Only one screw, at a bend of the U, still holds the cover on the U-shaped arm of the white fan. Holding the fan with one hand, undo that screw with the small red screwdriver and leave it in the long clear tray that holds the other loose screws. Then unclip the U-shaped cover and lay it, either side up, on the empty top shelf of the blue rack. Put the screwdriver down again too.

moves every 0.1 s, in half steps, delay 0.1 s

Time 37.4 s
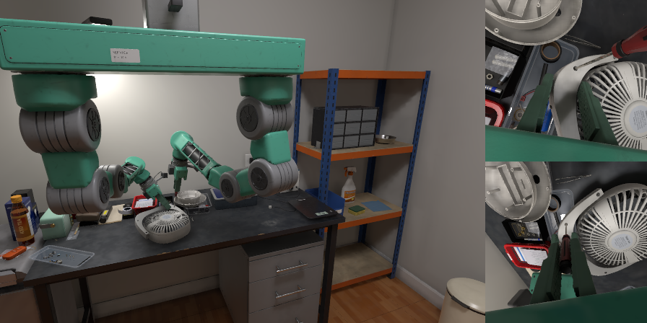C516 R423621543480596518528524407014e495580460 L414642546551584518539496408036e396572443

R498500500472620524500
R500502500474620525500
R500500500475620523500
R498500500473622522500
R498500502475622523500
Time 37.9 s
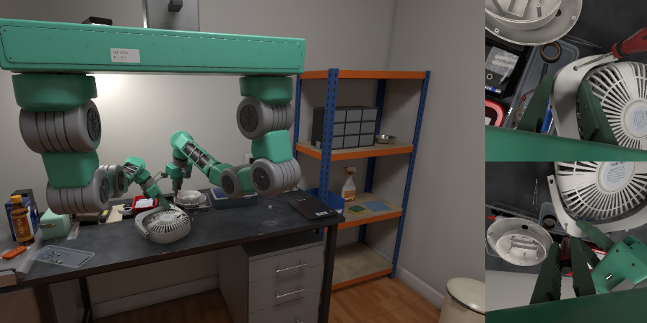C516 R423621542480596518429498430014e496577460 L414642546551584518539496408036e396572443

R498500500475622523500
R500500500474620525500
R500502500475620523500e502494498
R500502500475620523500
R500500502475620523500
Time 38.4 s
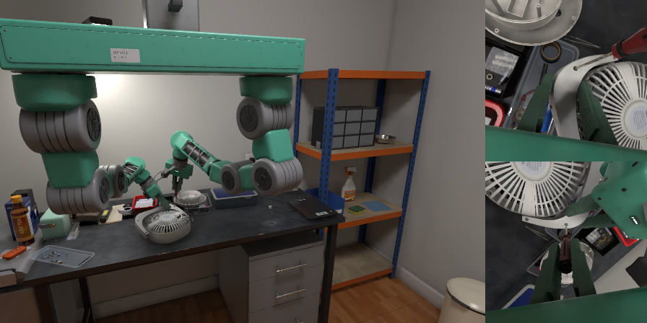C516 R423621542480596518408475531014e496574459 L414642546551584518540496408036e396572443

R500500500475622523500
R500502500475614521500
R500504500484572514500
R498506502495522505500
R498506502509458493500
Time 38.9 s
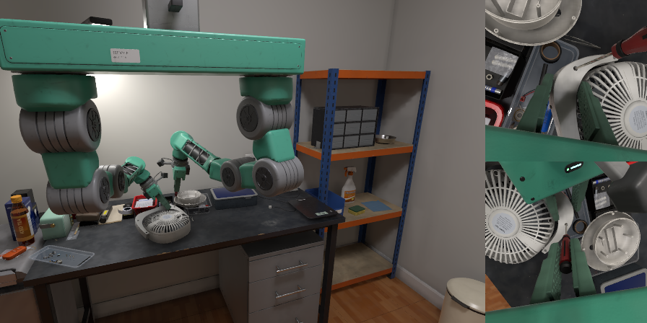C516 R423621543480596518477477595014e496571459 L414642546551584518540496408036e396572443

R498506500519410482500
R498506500525384479500
R500506500527376478500
R500506500527376480500
R500506500527376478500
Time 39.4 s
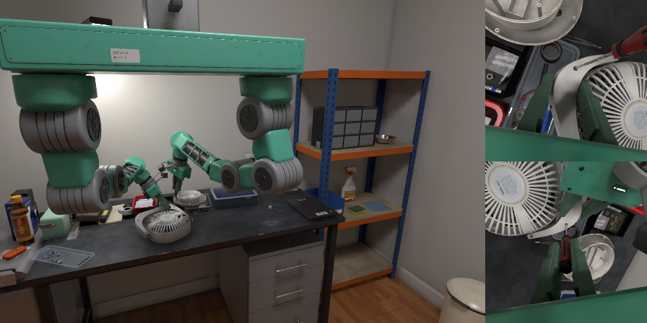C516 R423621543480596518420473553014e496573459 L414642546551584518540496408036e396572443

R498506500527376478500
R498506502527374478500
R498506502527374478500
R498506500527376480500
R498506500527376478500
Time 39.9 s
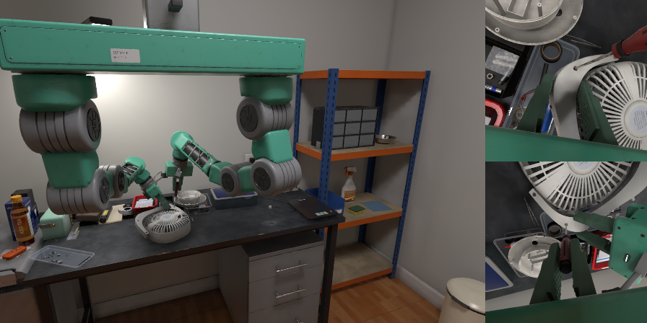C516 R423621543480596518414491449014e496576460 L414642546551584519540496409036e396572442

R498506500527376478500e497522504 Le500496502
R498506500525376477500
R498506500525374479500
R498504500525376479500
R498504500527376480500
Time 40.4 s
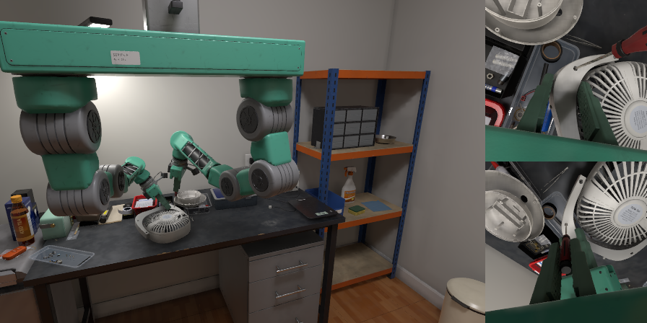C516 R423621543480596518505519402014e495580461 L414642546551584518540496408036e396572443

R498506498527376480500
R498504498525376479500
R498504500525376477500
R498506500525376477500
R498506500525374477500
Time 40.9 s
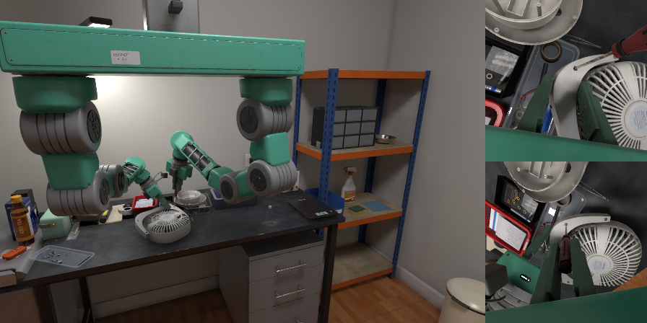C516 R423621543480596518590525464014e495583461 L414642546551584518540496408036e396572443

R498506498527374480500
R500506498527374480500
R500506498525384479500
R498506500514424486500
R498506500505466493500
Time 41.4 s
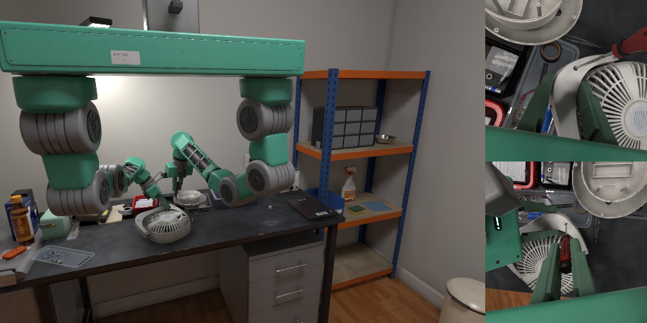C516 R423621543479596519576504565014e494585461 L414642546551584518540496408036e396572443

hold
hold
R500504498
R500500498498506502500
R500500498491546509500
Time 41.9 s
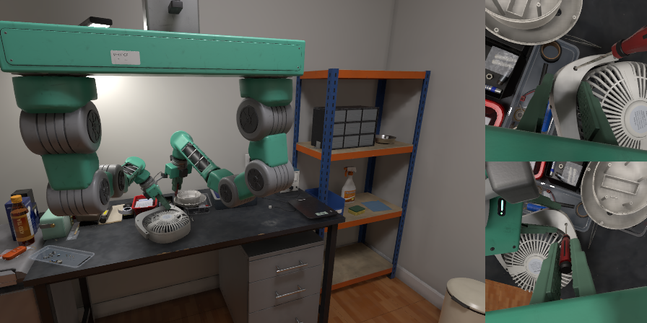C516 R423621543480596518567500575014e494585462 L414642546551584518540496408036e396572443

R500500498481588518500
R500502498475614523500
R500502500472620524500
R498502500473622522500
R498500500473620522500
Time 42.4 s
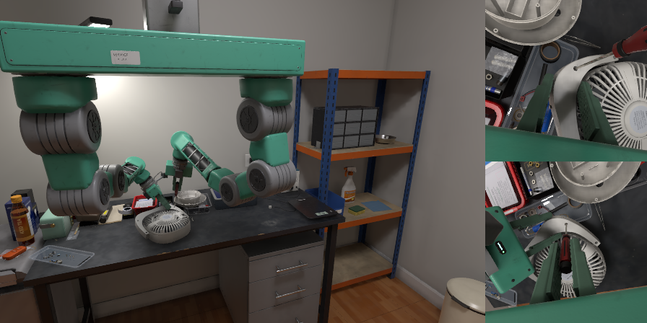C516 R423621542479596519598519510014e495584461 L414642546551584518539496408036e396572443

R498500500473622522500
R498500500472620524500
R498502500472622524500
R498502498473620522500
R498500498473620522500
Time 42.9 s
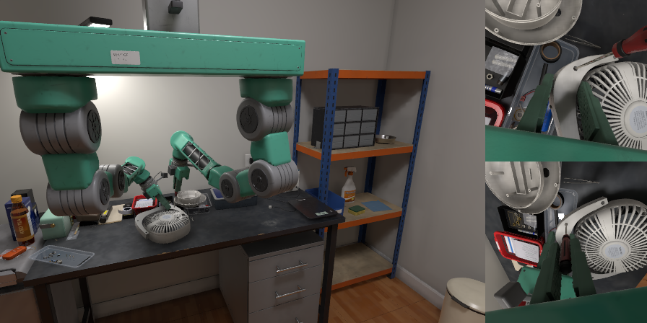C516 R423621543480596518548526416014e495581460 L414642546551584518540496408036e396572443

R498500500474620525500
R500500500474620525500
R500500500472620524500
R498500500473620522500
R498500500473620522500
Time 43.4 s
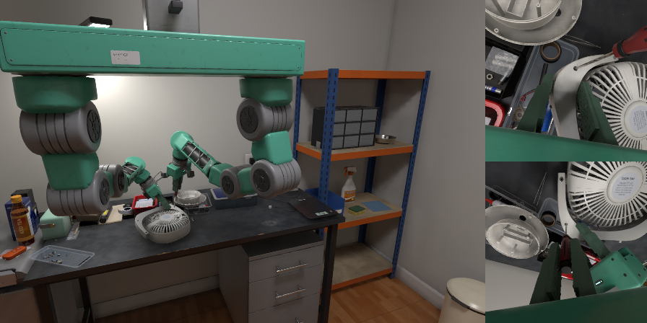C516 R423621542480596518445504417014e496577460 L414642546551584518539496408036e396572443

R498500500475620523500
R500502500474622525500
R500502500475620523500
R500500500473620522500
R500500500473622522500
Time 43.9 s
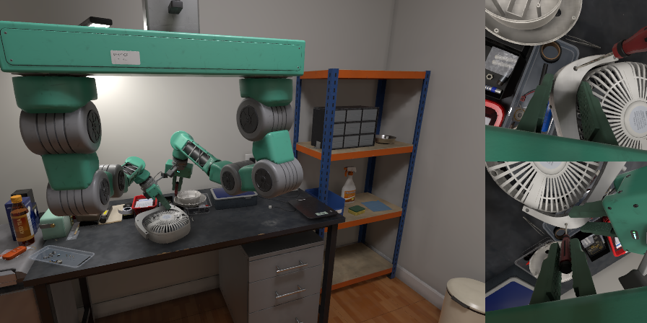C516 R423621542480596518403478509014e496574459 L414642546551584518540496408036e396572443

R500500500475622523500
R500502500475622523500
R500502500475612521500
R498504502482576514500
R498506502495522503500
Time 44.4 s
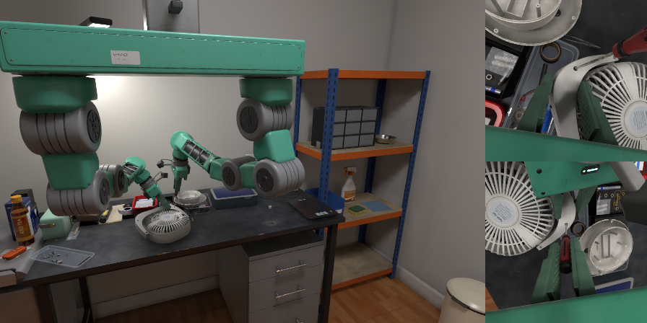C516 R423621542479596518467476591014e496570459 L414642546551584518539496408036e396572443

R498506500509458493500
R500506500520408485500
R500506500525382479500
R500506500525376477500
R500506500527376478500
